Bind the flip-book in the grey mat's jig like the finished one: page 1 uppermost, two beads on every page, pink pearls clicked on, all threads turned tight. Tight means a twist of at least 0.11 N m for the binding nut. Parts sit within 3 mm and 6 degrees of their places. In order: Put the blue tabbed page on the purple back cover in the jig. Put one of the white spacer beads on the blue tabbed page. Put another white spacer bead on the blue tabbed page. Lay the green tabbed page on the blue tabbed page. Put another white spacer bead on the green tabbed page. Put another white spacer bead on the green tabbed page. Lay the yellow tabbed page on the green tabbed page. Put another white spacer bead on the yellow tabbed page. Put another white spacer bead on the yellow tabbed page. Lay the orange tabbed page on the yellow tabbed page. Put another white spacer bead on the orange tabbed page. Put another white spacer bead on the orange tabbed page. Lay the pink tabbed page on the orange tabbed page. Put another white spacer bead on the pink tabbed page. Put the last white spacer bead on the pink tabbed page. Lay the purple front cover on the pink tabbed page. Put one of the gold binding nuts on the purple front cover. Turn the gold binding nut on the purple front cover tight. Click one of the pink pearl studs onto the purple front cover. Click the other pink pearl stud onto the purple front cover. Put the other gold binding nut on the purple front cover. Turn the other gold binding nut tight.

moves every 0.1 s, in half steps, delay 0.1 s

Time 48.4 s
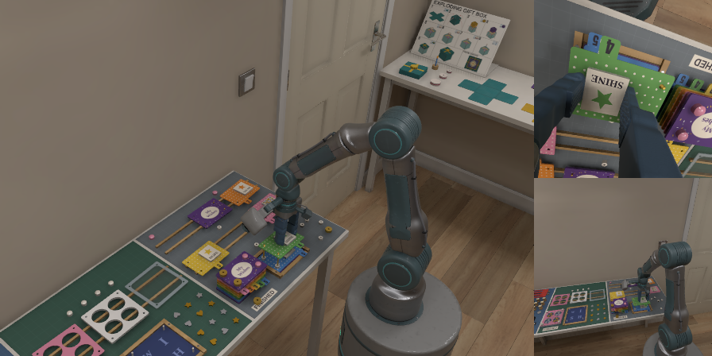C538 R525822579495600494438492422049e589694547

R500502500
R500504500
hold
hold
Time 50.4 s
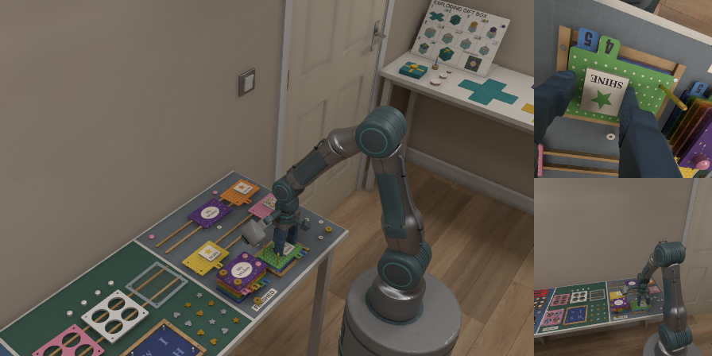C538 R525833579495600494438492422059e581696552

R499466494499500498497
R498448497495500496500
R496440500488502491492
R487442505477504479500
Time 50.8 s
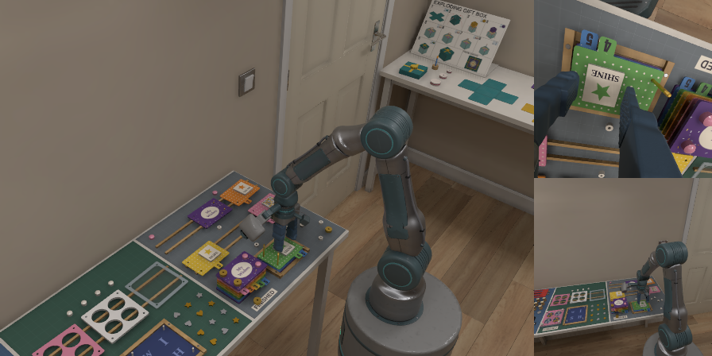C538 R524825579498599490437491423051e585695550

R479450507464504468492
R470464512454506459500
R466476517451508457493
R463492520450506455500
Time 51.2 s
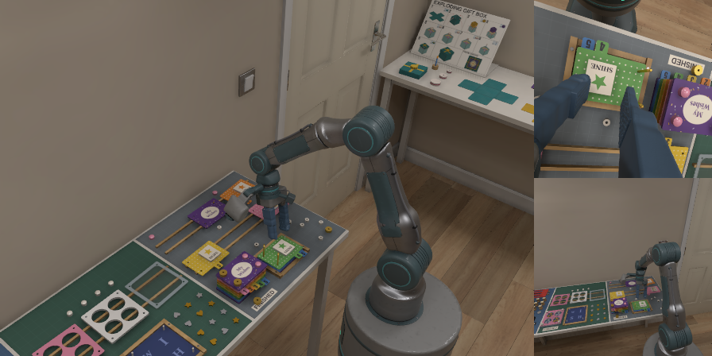C538 R517816582525588458430486430036e569704562

R465506519450506455493
R468522516450508455500
R471532514452508456495
R477542513458506462500
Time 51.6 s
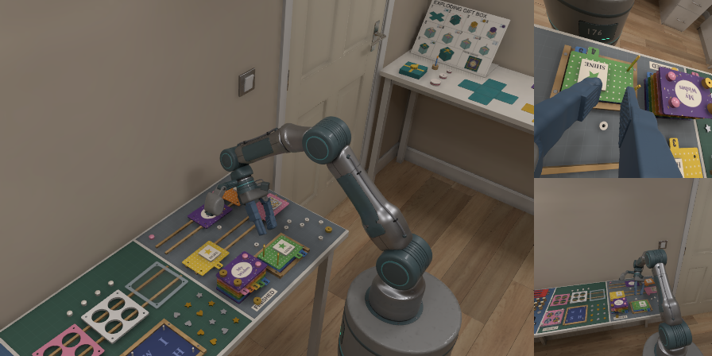C538 R510820585543562434423486437024e547727581

R482548508466504471500
R490552503479502482500
R496548500
R499528498
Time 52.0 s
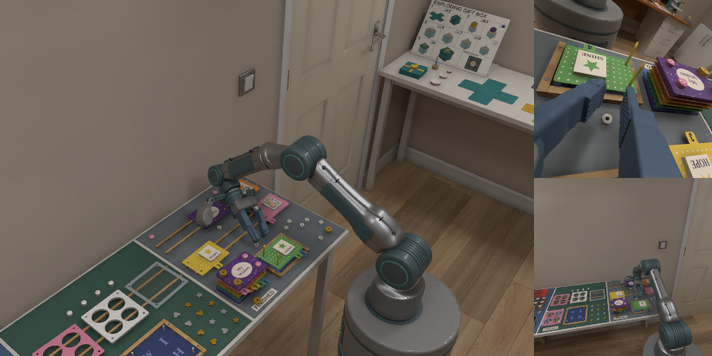C538 R508830587550543425421487440024e538747589

hold
R502500499
hold
hold
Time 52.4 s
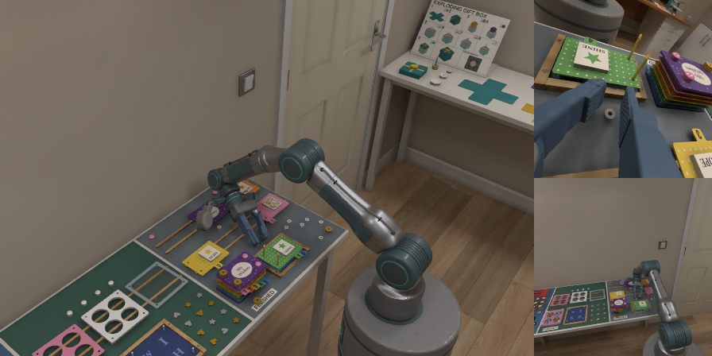C538 R508831587550543425421487441024e537747589

hold
R499504498500500500496
R499510498500500500494
R500514500
R502514499
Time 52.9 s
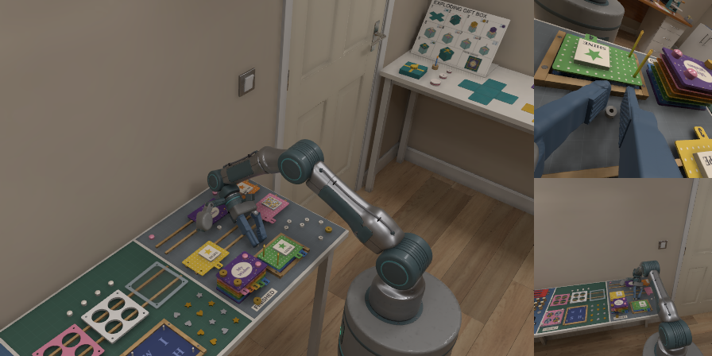C538 R507834587550543425421487441018e537749590

R503510498
R503506496
R501502497
R501502497500500500493
hold
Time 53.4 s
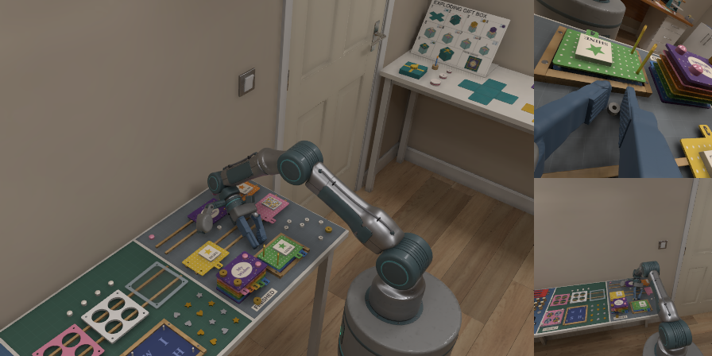C538 R507835587550543425421488441018e536750590

hold
hold
hold
R501502497503502501496
